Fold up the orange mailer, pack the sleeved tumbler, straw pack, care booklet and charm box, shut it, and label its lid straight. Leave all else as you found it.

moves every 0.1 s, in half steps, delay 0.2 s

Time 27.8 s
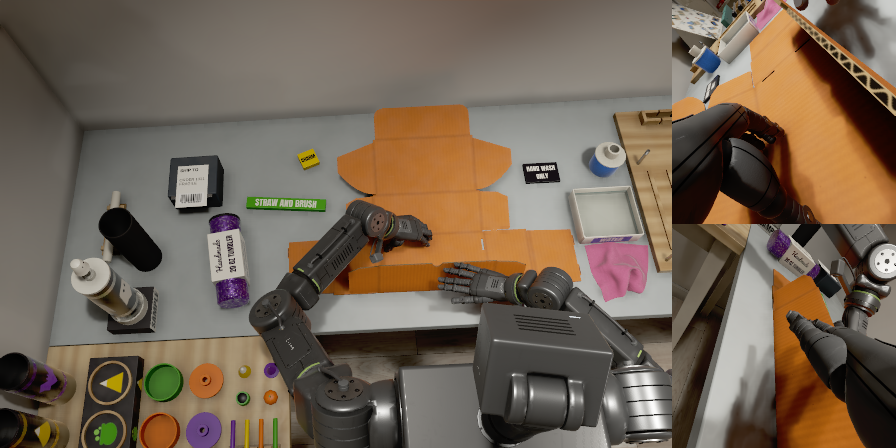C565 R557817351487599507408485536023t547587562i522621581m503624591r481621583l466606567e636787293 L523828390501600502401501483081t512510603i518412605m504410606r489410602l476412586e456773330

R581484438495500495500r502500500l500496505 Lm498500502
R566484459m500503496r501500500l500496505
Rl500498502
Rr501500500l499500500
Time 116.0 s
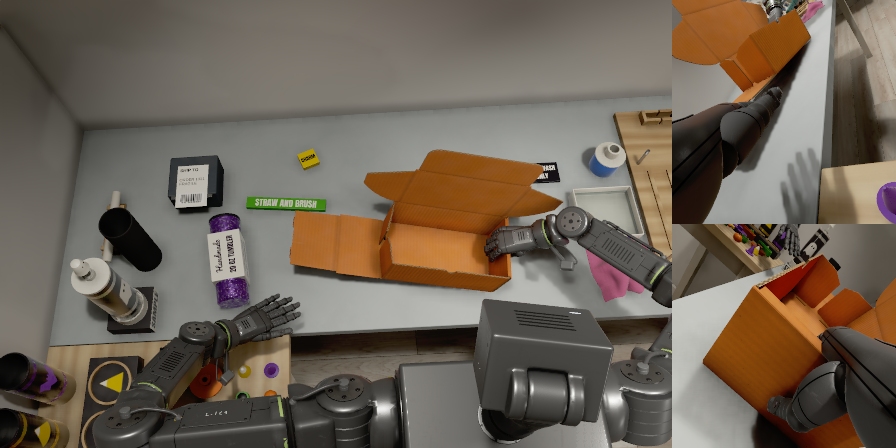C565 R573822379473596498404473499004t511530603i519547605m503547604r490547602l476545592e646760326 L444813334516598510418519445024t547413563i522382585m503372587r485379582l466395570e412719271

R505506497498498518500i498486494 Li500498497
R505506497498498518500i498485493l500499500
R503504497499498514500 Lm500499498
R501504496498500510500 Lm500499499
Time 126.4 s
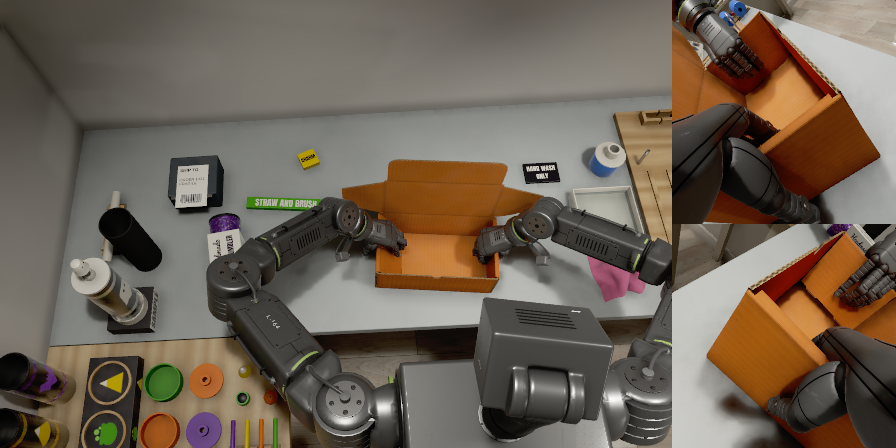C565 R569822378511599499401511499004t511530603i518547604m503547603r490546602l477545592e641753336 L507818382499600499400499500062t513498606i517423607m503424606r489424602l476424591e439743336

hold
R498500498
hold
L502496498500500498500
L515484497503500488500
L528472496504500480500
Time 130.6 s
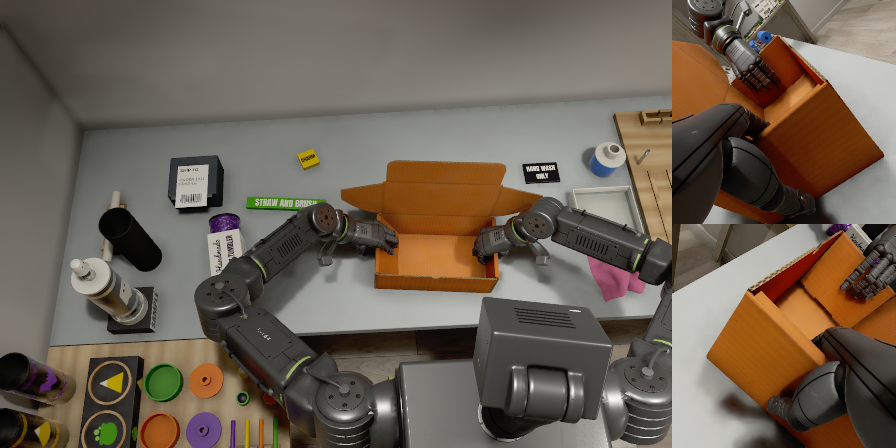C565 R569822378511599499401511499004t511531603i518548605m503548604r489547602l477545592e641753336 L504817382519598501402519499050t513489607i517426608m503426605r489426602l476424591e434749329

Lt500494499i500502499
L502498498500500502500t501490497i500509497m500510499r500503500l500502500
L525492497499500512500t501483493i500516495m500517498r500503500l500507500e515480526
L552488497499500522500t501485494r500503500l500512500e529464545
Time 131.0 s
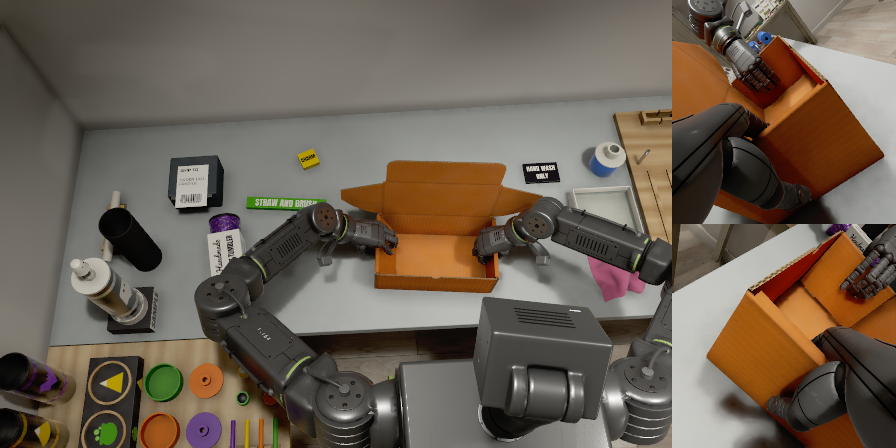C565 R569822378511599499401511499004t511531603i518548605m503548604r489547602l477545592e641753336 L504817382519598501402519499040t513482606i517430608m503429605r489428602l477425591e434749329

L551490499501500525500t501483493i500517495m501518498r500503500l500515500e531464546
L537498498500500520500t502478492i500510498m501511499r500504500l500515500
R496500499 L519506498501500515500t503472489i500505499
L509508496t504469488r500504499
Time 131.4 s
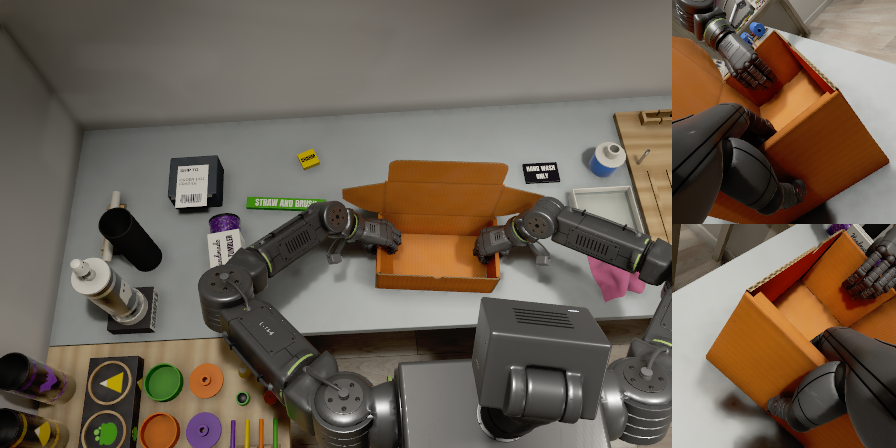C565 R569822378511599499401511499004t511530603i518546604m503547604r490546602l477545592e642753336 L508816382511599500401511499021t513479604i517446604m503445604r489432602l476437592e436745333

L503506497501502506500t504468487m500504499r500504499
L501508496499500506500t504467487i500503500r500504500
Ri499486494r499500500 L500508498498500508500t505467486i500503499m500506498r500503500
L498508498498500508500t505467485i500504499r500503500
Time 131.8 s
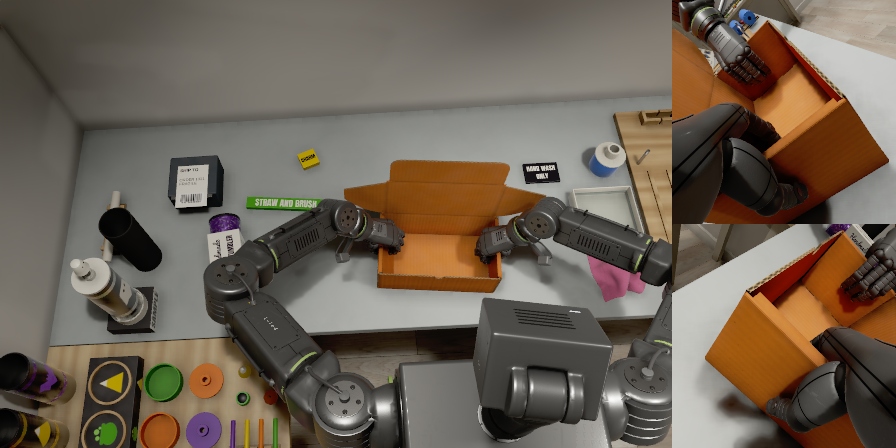C565 R570822378511599499401511499004t511529604i518546604m503547604r490545602l477545592e642753336 L509817383504600501400504499019t513480604i517449603m504448605r490437601l476447592e438744335

L497510497r500503500
Ri496489495r501496498 L495512497t505469486i500503499r500503500l501502500
L493512496499500504500r500503500
L493514496
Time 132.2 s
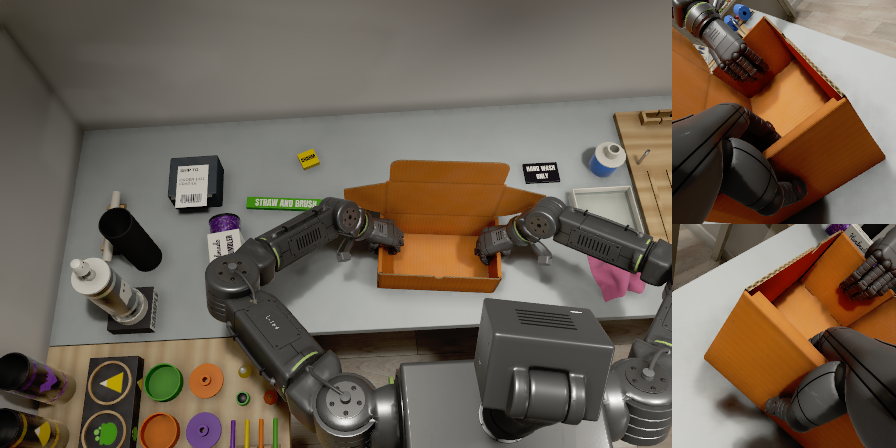C565 R570822378511599499401511499005t512529604i522546605m503547604r489546602l477545592e642753336 L508817383501600500400501499019t513478604i517447604m504446605r490441602l476447592e438743336

Rt503529485i498486493r501497499 L490514498r500503500
L488512497
L486512497r500503499l500502499
Ri496488494 L484512497
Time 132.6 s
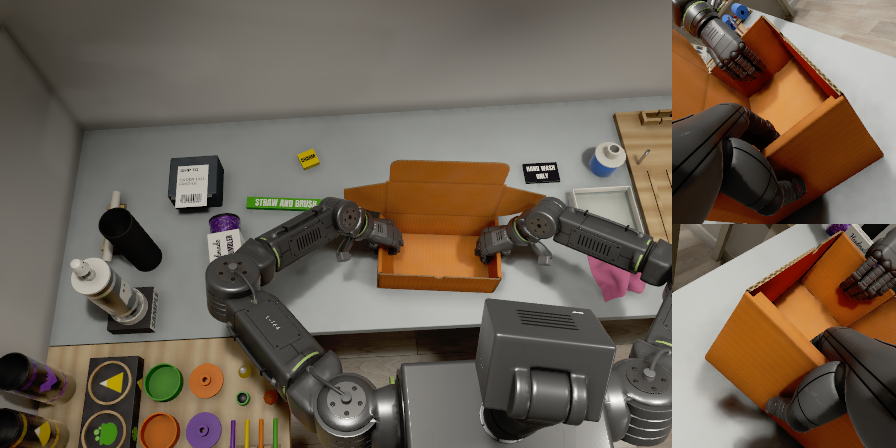C565 R570822378511599499401511499004t512529604i519546605m503547604r489545602l477545592e642753336 L508817383500600501400500500019t513476603i517446604m504444605r490443602l477447592e438743336

L484510497500498500500
L482510498499498496500
Rt503527486i499483492m500497499 L482510498499498494500
L482508498498498491500
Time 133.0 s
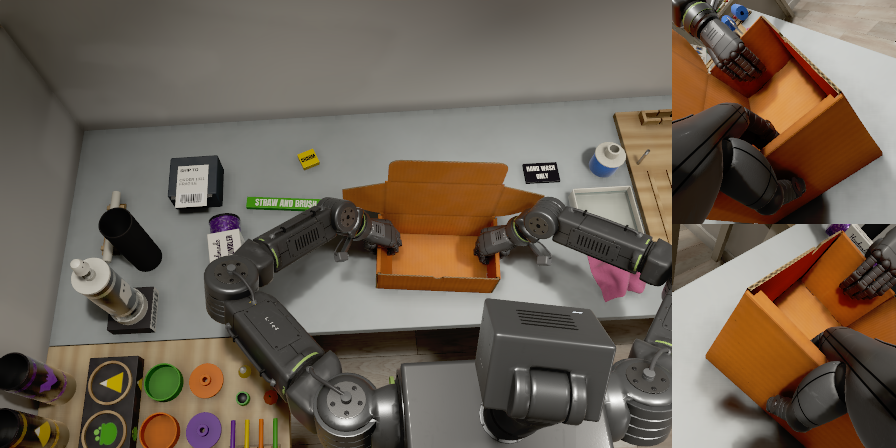C565 R569822378511599499401511499004t512531603i518547604m503548604r490546602l477545592e641753336 L507817382501600501400501500019t513475603i517445604m504444605r489443602l477446592e438743335

L484506499500498492500t504473488i500507499m500512496
L486506499498498489500
L488504497500498490500
L490504498498498489500
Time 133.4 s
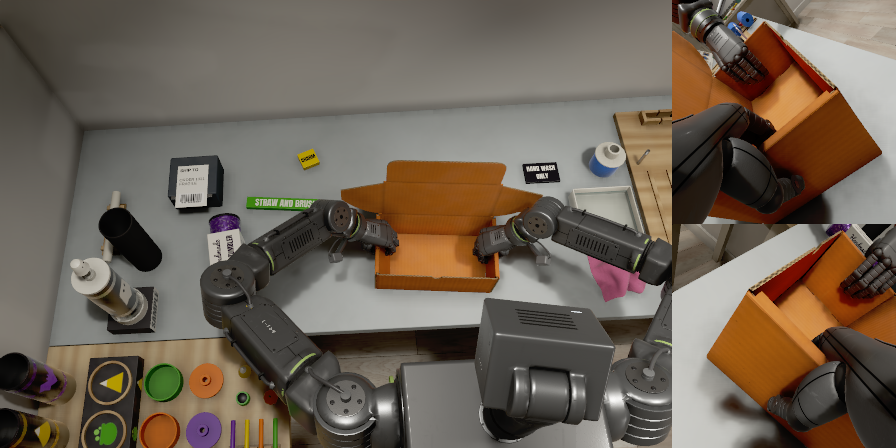C565 R569822378511599499401511498004t511531603i517548604m503548605r489546602l477545592e641753336 L505817382506600500400506500017t514473603i517444604m503443606r489442602l477445592e436744333

L492502498500496490500
L492502498500496490500t504476489i500509498m500514495r501505499
L492500498500496490500
L492500498500498490500
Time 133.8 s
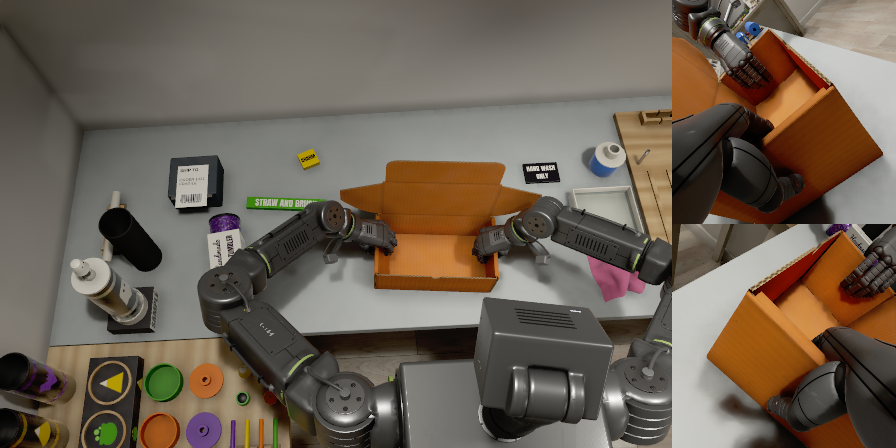C565 R569822378511599499401511498004t511531603i517548605m503548605r489546602l477545592e641753336 L505817382512599500401512501017t514472603i517443605m503442606r489442602l476444592e435746331

L494498501500498492500
hold
hold
Rt504526487i499482492m501495498l499499500 L496498499500496498500
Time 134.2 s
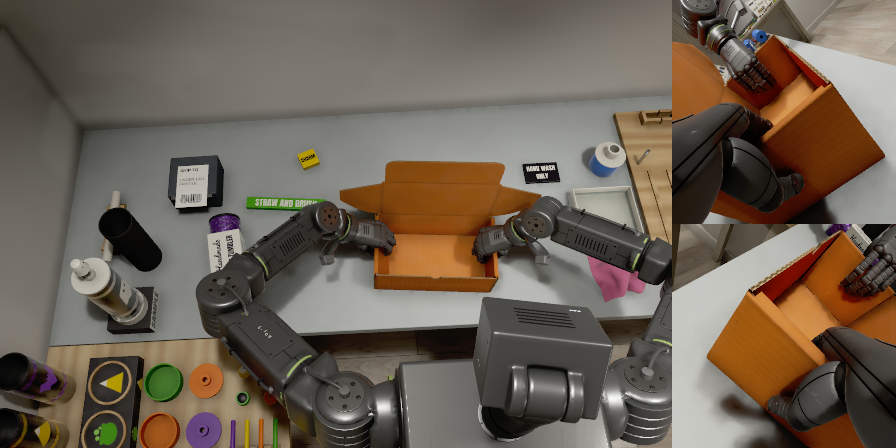C565 R569822378511599499401511498004t511531603i517548605m503548605r489546602l477545592e641753336 L504817382517599500401517501017t514472603i517443605m502442606r490442602l476443592e435748330

Lt504477489r500506498
hold
Ri497484493l500501500 Lt503481493i500507499m501511496r500505499l501505499
L498502500500496508500t501492498i500502500m500504499r500502500l500502500
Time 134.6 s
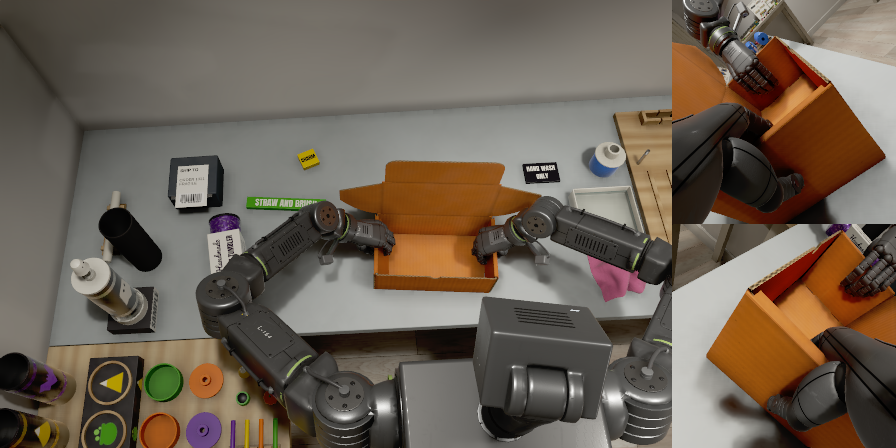C565 R568822378511599499401511498004t512531603i520548605m504548605r489546602l476545592e641753336 L504817382518598500402518501017t514472603i517443605m502443606r490442602l477443592e434748330

Ri496485494r500496498 L502504498501496516500t500501500i500499500m500499500r500499500l500499500
Ri495486494l501499499 L505508497501496525500r500499500e513472525
L507510497502498529500t500501500i500499500m500499500r500499500l500499500
Ri498482492 L507512495502498531500
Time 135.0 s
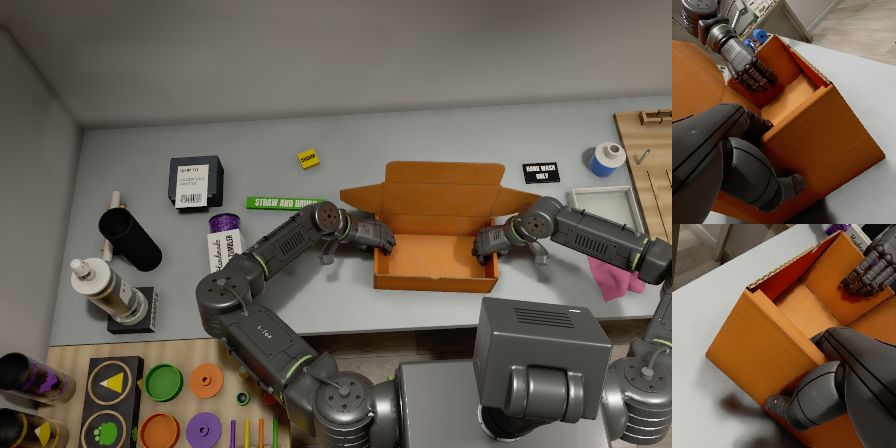C565 R569822378511599499401511499004t513531603i521548605m504548605r489546602l476546592e641753336 L504817382515599500401515500019t514473603i518442605m503441606r490441603l477442592e435748330

Ri499481491m500494497l500499500 L507512495500498531500
Ri500480490r501496499 L505508497501498525500
L503506497t501499499i500501499m500501499r501500499
Ri498483492m500495498 Lm500502499
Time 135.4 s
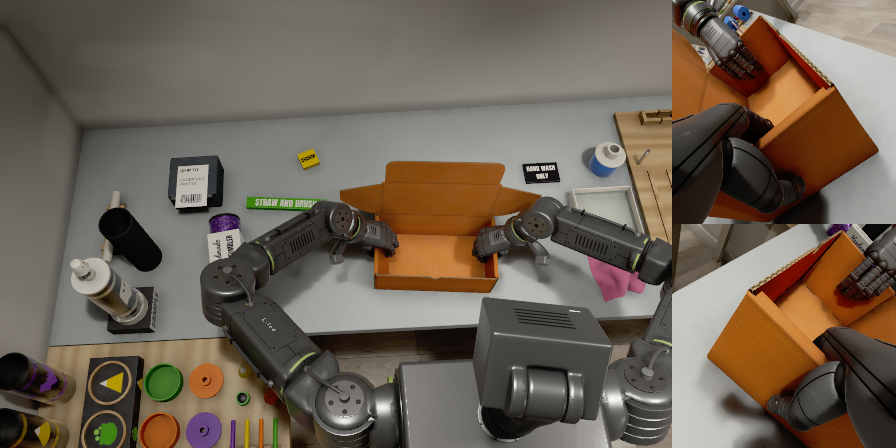C565 R569822378511599499401511498004t511531603i515548605m504548605r489547602l477545591e641753336 L505818382500600500400500499023t513475603i518440605m503439607r489439603l477441592e437743335

Ri497485493l499500500
Lt499501501i500501500m501503499r499500500l500503500
Lt500496500i500504500m501505499
Ri498483492 Lt501488497i500507499m501506498r500501500
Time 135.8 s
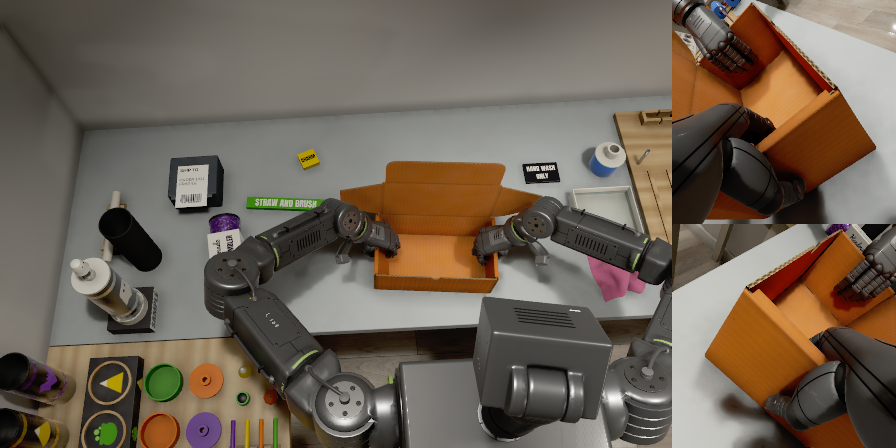C565 R569822378511599499401511499004t513531603i521548605m503548604r489546602l477545592e641753336 L505819382494600501400494499024t514475603i518440605m503439606r490439602l477441592e438741336

L497500497498500498500t502478492i499512497m500509497r500503500l500502499
Ri499481492l501500500 L492500498499500494500t503474489i499515496m500510497r500504499l500503499
L490498498498500489500t503474489m500511497
L488498499501500488500i500515496r500504499
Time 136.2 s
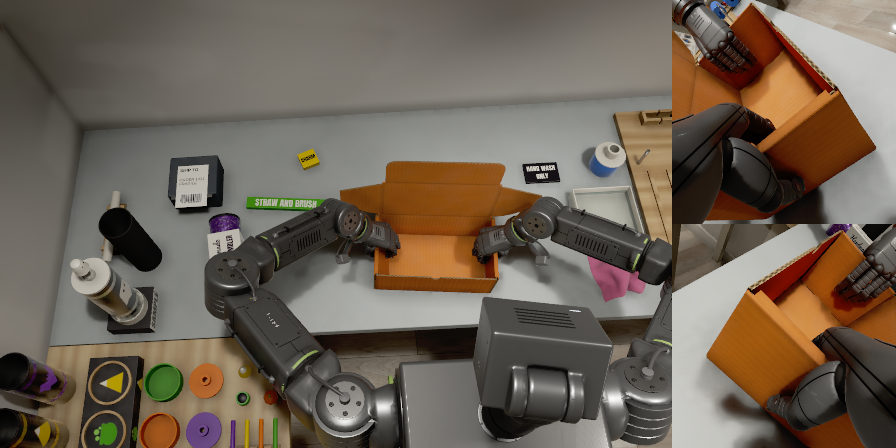C565 R569822378511599499401511498004t512531603i517548605m503548605r489547602l476545592e641753336 L505819382494600500400494499021t513474603i517442605m503440605r490440602l477443592e438741336

L488496497499500487500t503475489i500516496m501511497
L490494498501500486500i500516495m501511497r500503500l501503500
L492494498501498486500t503478489i499516495m501511497r500503500l501503500
L494494499501498486500
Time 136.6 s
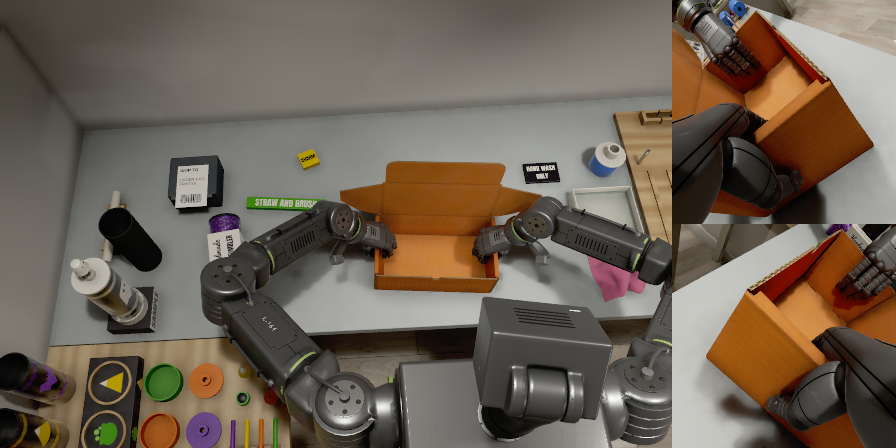C565 R569822378511599499401511498004t512531603i517548605m503548605r489546602l477545592e641753336 L504819382500600500400500499011t514468602i518445605m503444605r489442601l477444592e437743334

L496494499501498488500t502481491m500508498r500502500l500504499
L498494500501500488500i500513495r500502500
L498492500501500486500t502480490m500508497r500502500
L496492499501498486500i500513495r500503500
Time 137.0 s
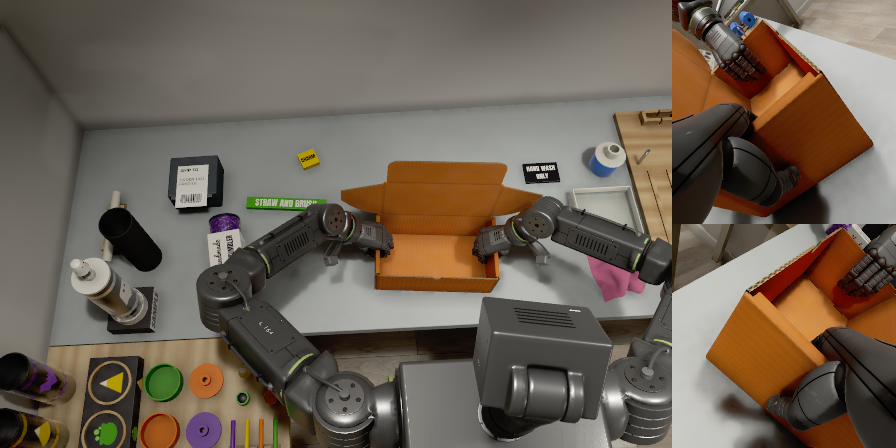C565 R569822378511599499401511498004t512531603i517548605m503548605r489547602l477545592e641753336 L503818382507600500400507499004t514465601i517449604m503448605r489445601l477445591e435745332

L496492499499498484500
L496492499499496484500
L496490501499496484500t502478489m500506498r501503499
L496490501499496484500t502477488i500511496
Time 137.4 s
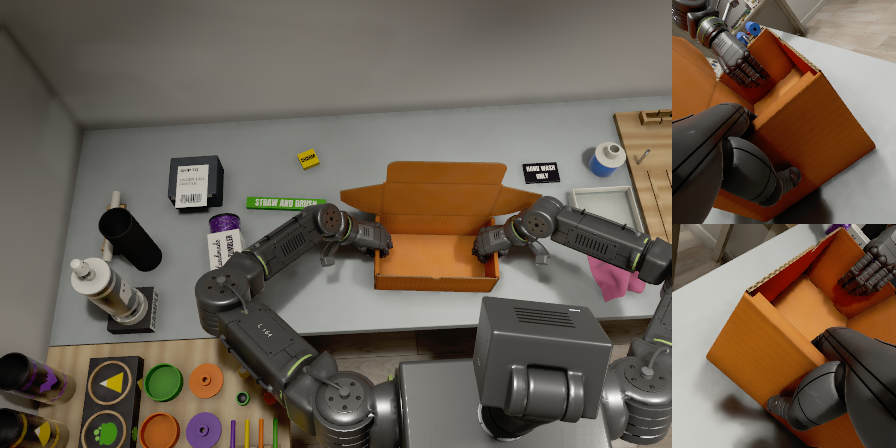C565 R569822378511599499401510498004t511531603i517548605m503548605r489547603l477546592e641753336 L503818381512599500401512500004t514466602i517450604m503449605r489447602l477446591e434746330

L496490501501496484500l500502500
Lr500501500
hold
Rt503525487i499481490l499499500 Lm501504498
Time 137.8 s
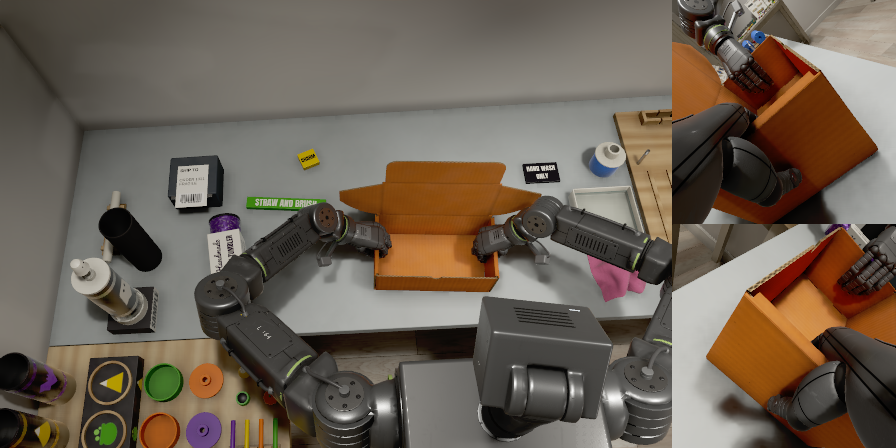C565 R568821379510599499401510498004t511531603i517548605m503548605r489547603l477546592e641753336 L503818381517599500401517501004t514467602i518451604m503450605r490448601l478445591e434748329

Lr500502500
Ri499482491r500496499 Lt502476487
Ri497484492 L498492502499492494500t501478489i499509496l500501500
L500500500499490504500t500482492i499507497m500502499
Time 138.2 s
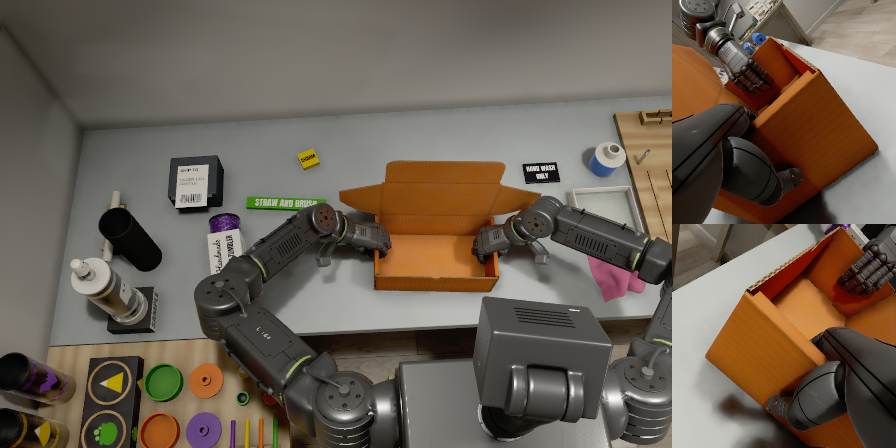C565 R568821379510599499401510498004t512531603i520548605m503548605r489547603l476545592e641753336 L503818381518598500402518502004t515467602i518451604m504450605r490449602l477445591e434748329

Ri500480490m501494497l501500500 L501512496501488515500t500485494i499505498m500501499l500501500
L501520494501486525500t499487495i500504498l499500501e506476518
L504526493500486529500t499489496l500503500e513474525
Ri498483492 L501528494499490524500t500491497i500504499
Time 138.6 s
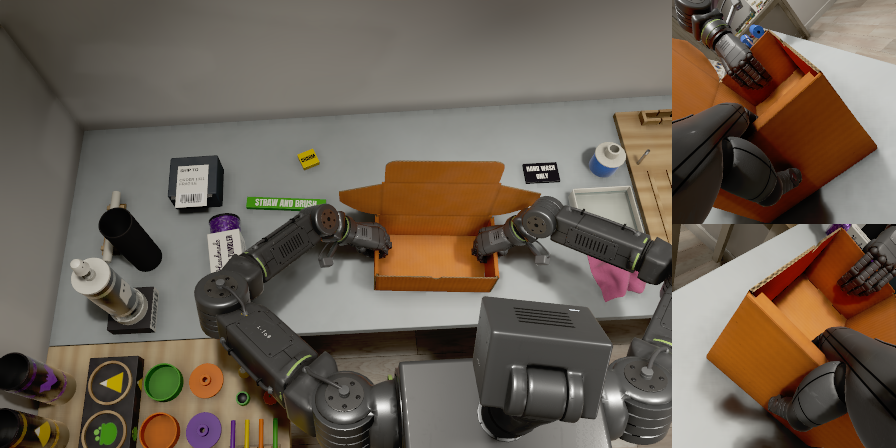C565 R569822378511599499401511498004t511531603i517548605m503548604r488547603l476546592e641753336 L503819381513599500401513499005t514467602i517450604m504448605r490448602l477444591e434748330

L501532494t500493497
Ri496485494l500499499 L499534496
Ri494489496m500495498 L497532497m500504499r500503499l500500501
Rt500525487i495487494 Lt502492498
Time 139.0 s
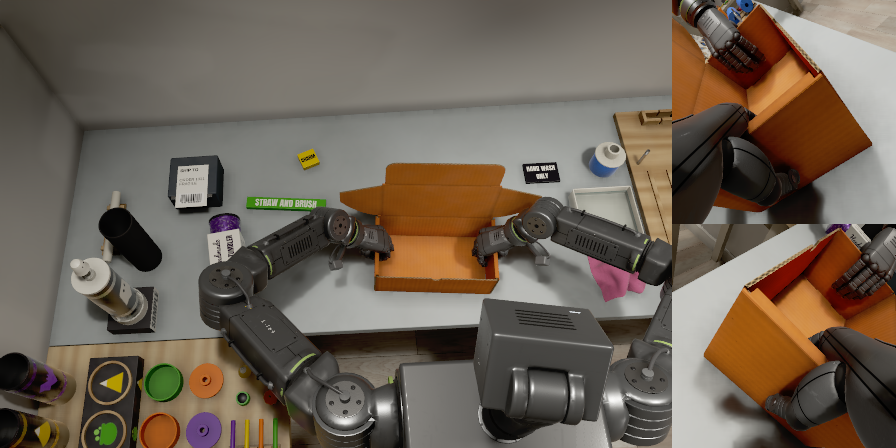C565 R569822378511599499401511499004t514531603i524547605m504548604r489546603l477546592e641753336 L503821381501600501400501494006t512467602i518450604m504448605r490447602l477445591e436744333

Rt502526487i497480491m500492497r501495498l501499500 Lt502492498r500502499
L495526497l500502499
hold
Rt501527487i496482492 Lr500501500
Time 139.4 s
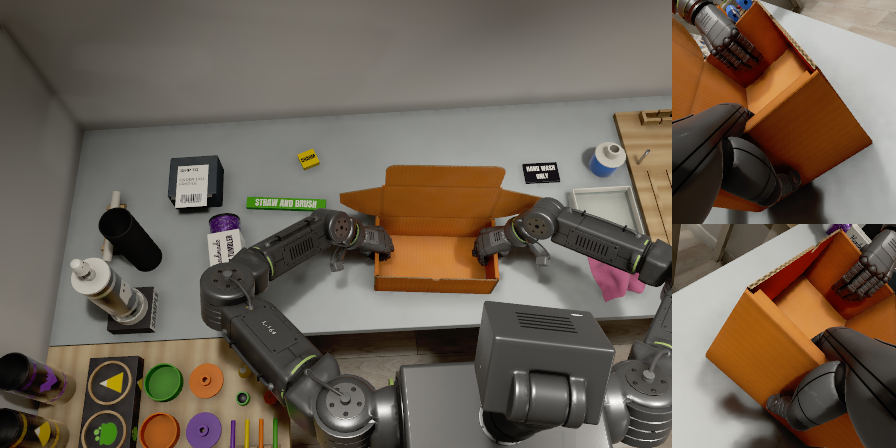C565 R569822378511599499401511499004t512531603i520548605m504548605r488547603l477545592e641754337 L503822381501600502400501494006t512468603i518450604m504449605r490447602l476446592e436744333

hold
Rt501522491i497485494m500494498r501496499 Lt501494498i500502499m500502499l501500500
R502498500502506502500t500509497i500494498m500498499r500499500 L495520497t500498500i500501500m500501500r500501500
R502496500501512506500t500499500i501500500m500500499r500500499l500501500 L497516497t500501500i500499500m500499500r500500499l500499500
R502496500502518511500t500499500i500501500m500501500r500501499 L497510497494500501500t500501500i500499500m500499500r500499500l500499500
R502494500503522515500t500498500i500501500m500501500r500501499l500502500 L498506498t500502500i500498500m500498500r500498500l500498500
R502492500503522515500t500498500i500502500m500502500r500502500l500502500 L498500498t500502500i500497500m500497500r500497500l501497500
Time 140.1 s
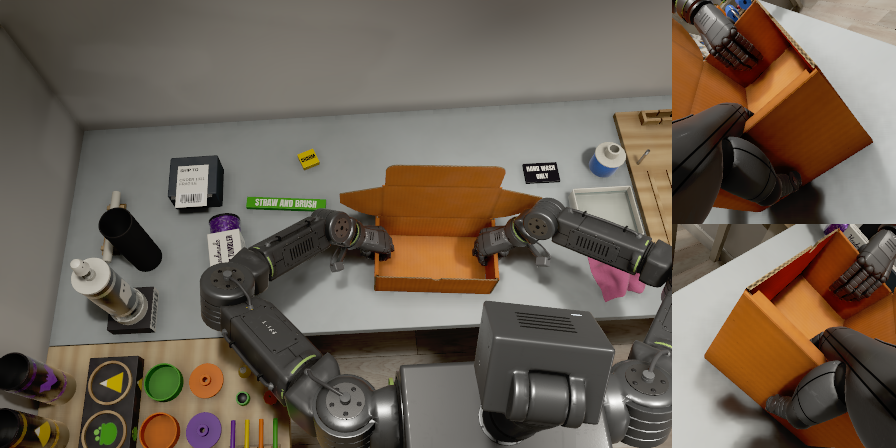C565 R569822378510600499400510500006t512530604i520549606m503549605r488548603l476546592e642754336 L504822381501600503400501494008t512469603i518450604m504448605r490447602l476445592e436744333

R500488498503522515500t500495499i501506499m500505499r500504500l500504500 L500492498t500506500i500495500m500495500r500495500l501495500
R500466498502518511500t500490500i499510500m500510500r500513499l501513499 L500470498t500513501i500488501m500490500r500490500l501490500
R499440496t500485501i499514500m500515501r501515499l502520498 L501444496496498501500t500518501i500484501m500486500r500486500l500486500
R499420494501508504500t500485501i498514500m500514501r501516499l500518500 L501422496498496500500t500515501l501489500e482454496
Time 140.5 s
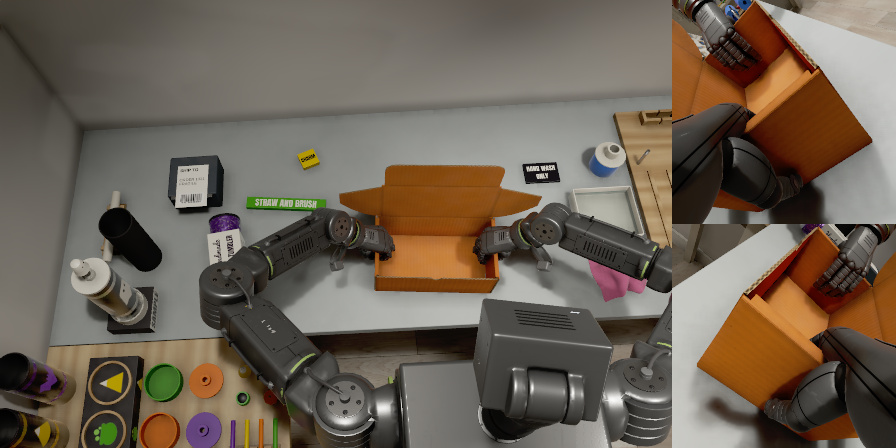C565 R569821378502600499401503511012t512527604i521552606m503552605r488551603l476551592e645754333 L503821381500600502400500495014t512472603i518446604m504445605r490443602l475442592e436744333

R498410491502506502500m500510500l500511500 L500410492
R498408491i498505500 L500406492498496500500
R497410493500504500500i499502500 L499410494498496500500m500499500
R499432496 L501432496
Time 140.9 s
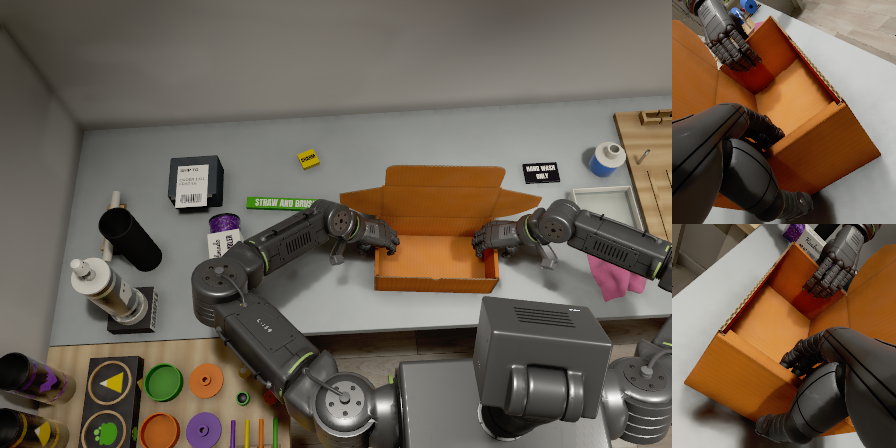C565 R569811378499600500402499517044t512511605i519568606m503568606r489569602l477572592e648750331 L503812381500600501400500493046t512489605i518431605m504431605r490430602l476428592e433738332

hold
R500482498500502500500 L500482498
hold
hold
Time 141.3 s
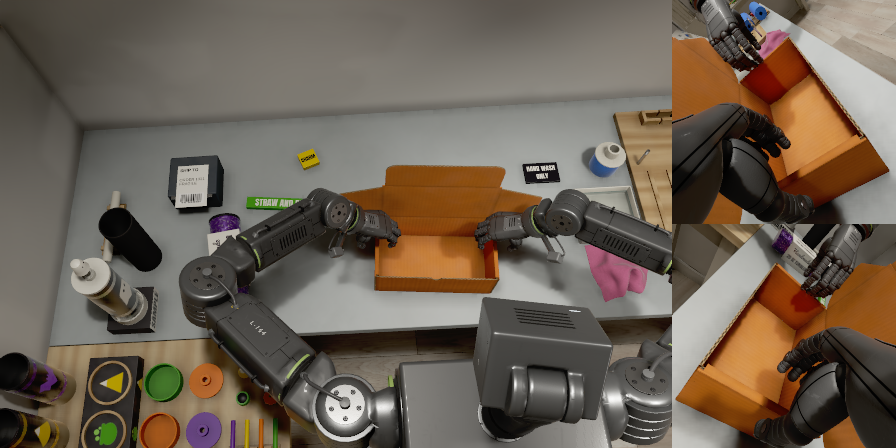C565 R568799377499600500402499519048t512509605i518570606m503570605r489571602l477572592e651746330 L503800380500600500400500491048t512491605i518430605m504430605r490430602l477428592e431733331

hold
hold
Lt500504500i500494499m500498500
Lt500517499i500481496m500487499r500494500l500498499
Lt500529494i500470491m500476496r500483498l499488496
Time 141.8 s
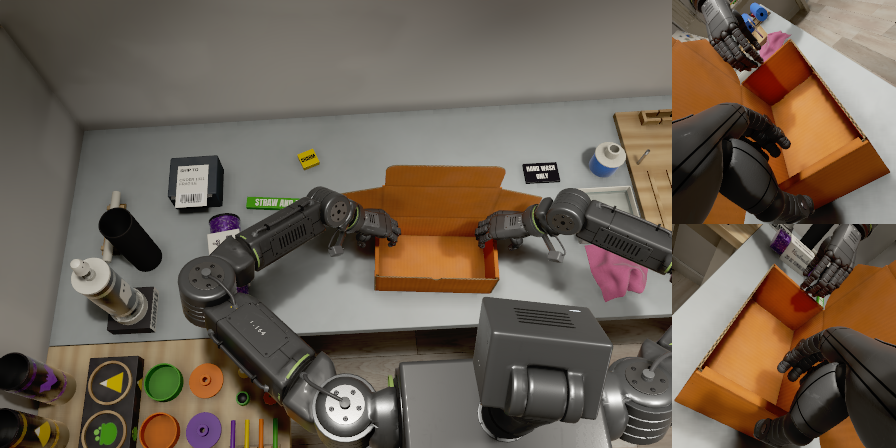C565 R568799377499600500402499520048t512509605i518570606m503570605r489571602l477572592e651745330 L503800380500600500400500491048t512491605i518430605m504430605r490430602l477428592e431733331

Lt499531488i500471489m500469490r500473493l499479490
Lt500524486i500478488m500474489r500469487l499475485
Lr500477488l499481485
Lt501505495m500491494r500487492
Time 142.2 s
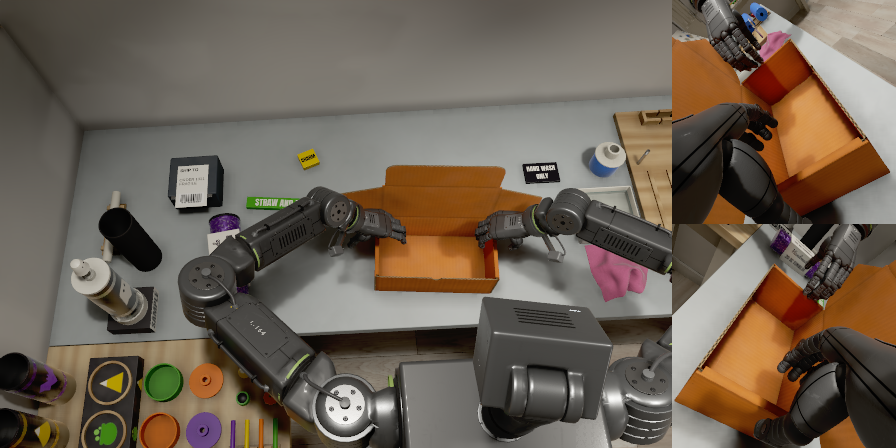C565 R568799377499600500402499520048t512509605i518570606m503570605r489571602l477572592e651745330 L503800380500600500400500491081t512522597i518398596m504402599r490407598l476412585e431733331

Lt501502498l500496495
R501496496 L499496496t501499501i500503502m500503502r500501502l501501501
R514476491500506500500 L483476486500498500500t500496503i500505504m500505504r500504504
R532452484500512500500e528468475 L462454478500494500500t500496504m500505504r500505504
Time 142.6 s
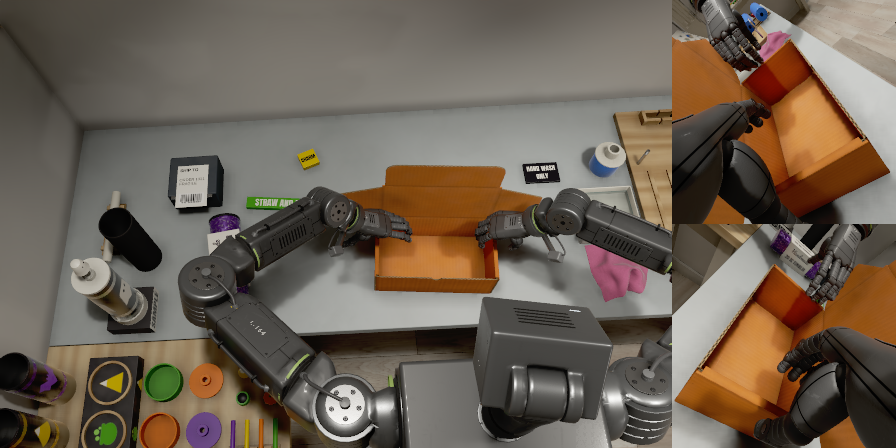C565 R568799377499600500402499520048t512509605i518570606m503570605r489571602l477572592e651745330 L503800380500600500400500491081t513531590i518390590m503390591r489389588l475399575e431733331

R559440472500524500500 L426448474502488500500t500496503i500504503m500504503r500505504
R583440458500534500500 L392456477500484500500t500497502i500503503
R601448450500540500500 L369468482500480500500t500498501e443478414
R609454448498544500500 L358476486500480500500t500499500i500501501e448486409
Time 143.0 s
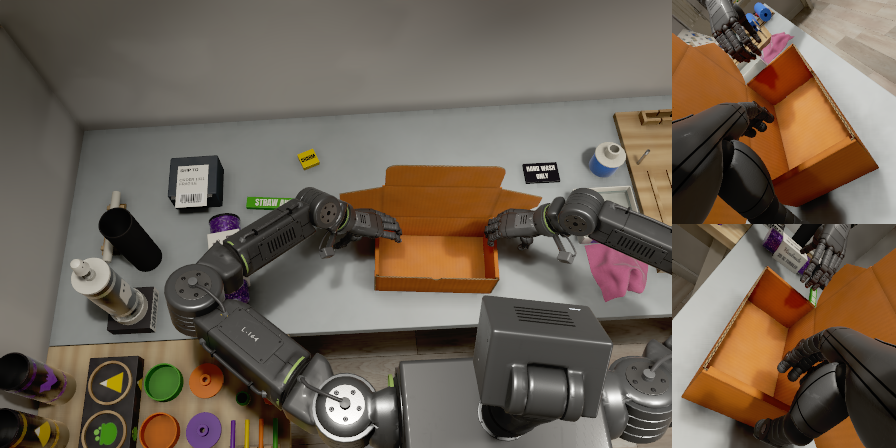C565 R574792375499600500404499527048t512509605i518570606m503570605r489571602l477572592e654742327 L497794378500600500401500488081t513526594i518396594m504396596r490395593l476401577e427730326

R612456446498544500500 L355482489500480500500t500495503i500504502m500503501e455488413
R614456447498546500500 L353484491500482502500t500500501i500501500m500499500e464490421
R614456447498546498500 L351490497500486502500t500498501i500503501m500501500
R609458448498544498500 L351494501t500495503i500504502m500502501
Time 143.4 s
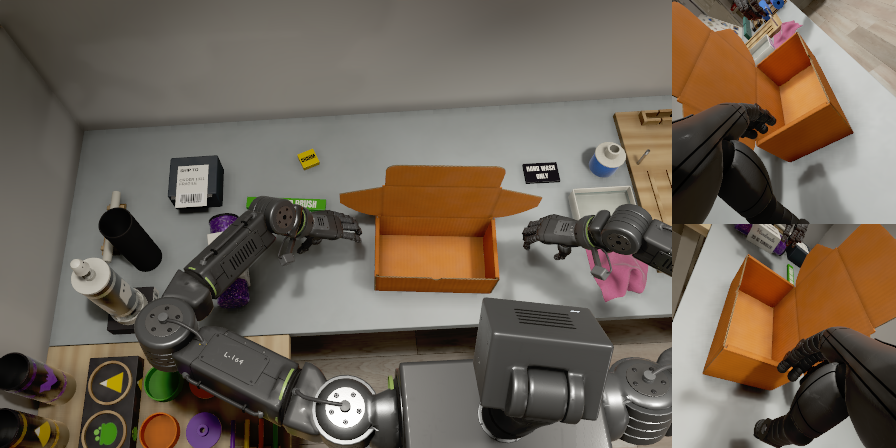C565 R591785367499600500412499548048t512509605i518570606m503570605r489571602l477572592e665733310 L475790376501600500403501477081t513523596i518399597m504398597r490396594l476401577e418728312

R582468460498532498500 L351502507500498500500t500501499i500498499m500499500
L350508511500504500500
R521492490500508500500 L352512515500508500500m500498499
L351516519500510502500
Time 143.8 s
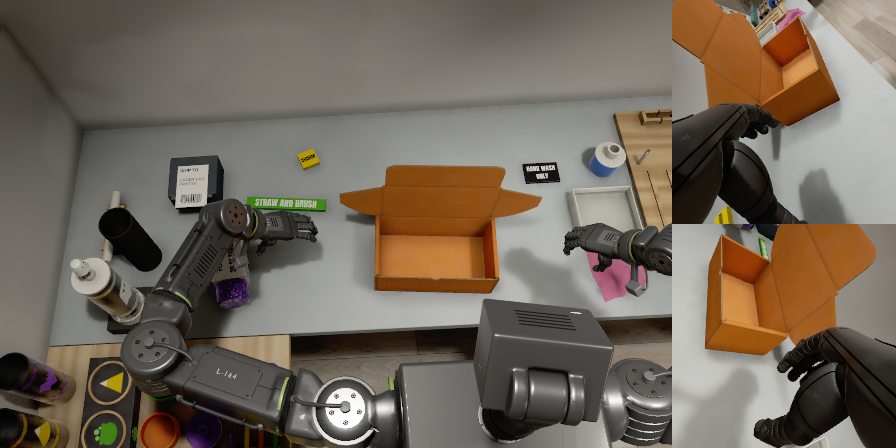C565 R606779360500600500425500566048t512509605i518570606m503570605r489571602l477572592e670723290 L452789376501600501404501473081t513522597i518400597m504398598r490396594l476401577e414727303

L351516519500510502500
L357514517500510502500
L393510512500508502500e521508554
L437506507e516502538
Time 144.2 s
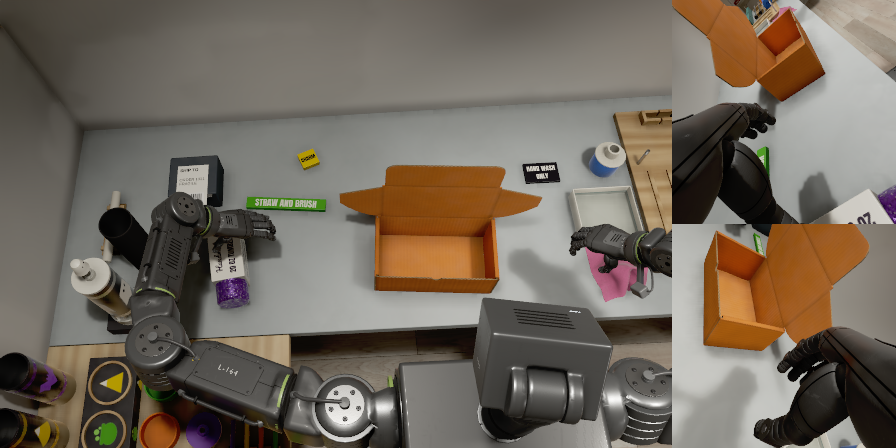C565 R608779360500600500426500568048t512509605i518570606m503570605r489571602l477572592e670722287 L429792378501600500403501478081t513524595i518397596m504397597r490396594l476401577e415729305

L475502503e508500518
Le504498509
hold
hold
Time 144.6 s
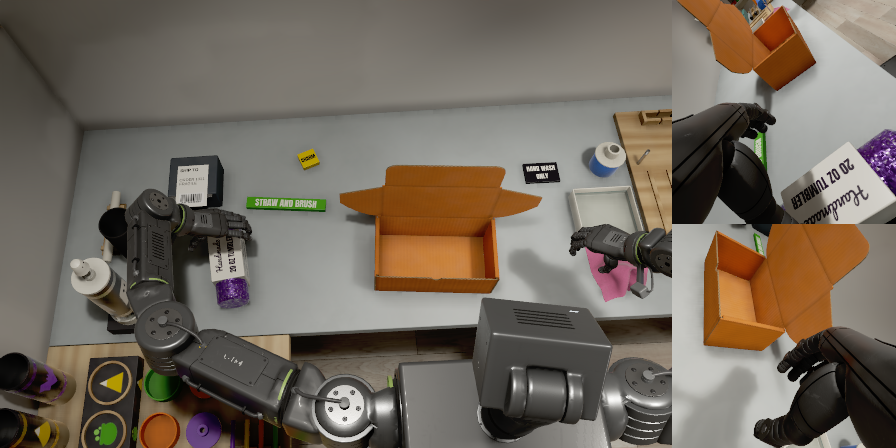C565 R608779360500600500426500568048t512509605i518570606m503570605r489571602l477572592e670722287 L418793380501600500402501480081t513524595i518397596m504397597r490396594l476401577e418730311

L496528499500502500500
L494556501
L492578500500504500500
L492584500
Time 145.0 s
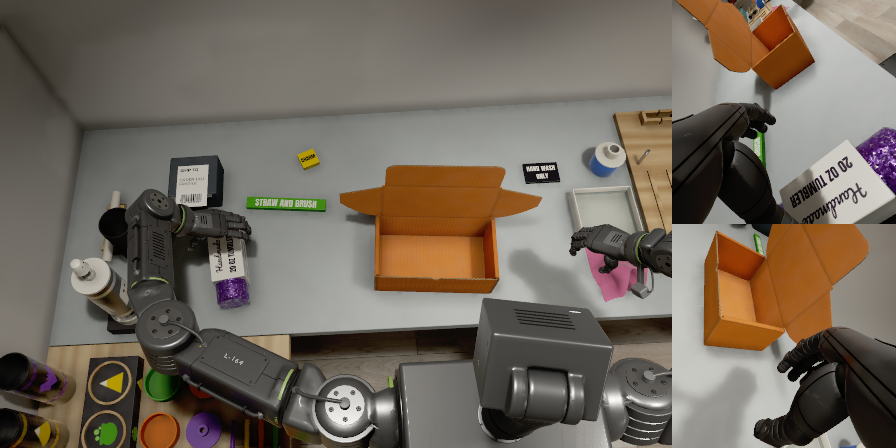C565 R608779360500600500426500568048t512509605i518570606m503570605r489571602l477572592e670722287 L418795380500600500402501481081t513524595i518397596m504397597r490396594l476401577e418730311

L495582497
L499578496
L501564496
L500548498
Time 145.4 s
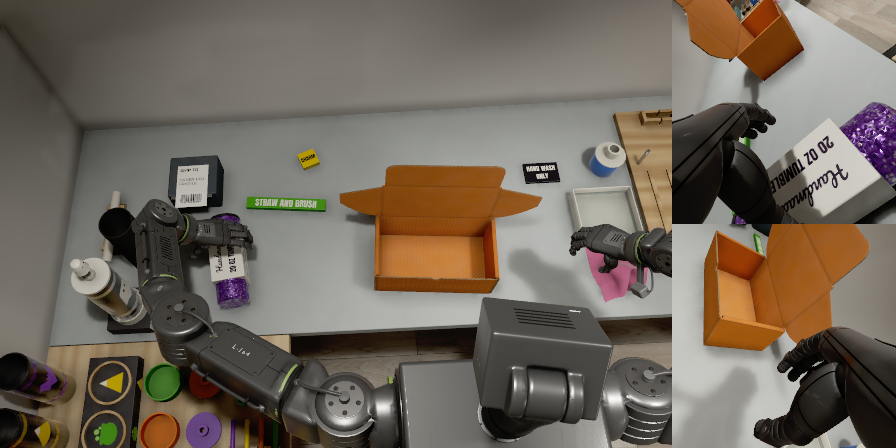C565 R608779360500600500426500568048t512509605i518570606m503570605r489571602l477572592e670722287 L417807380501600500402501482081t513524595i518397596m504397597r490396594l476401577e421736316

L500528498
L500514498
hold
hold
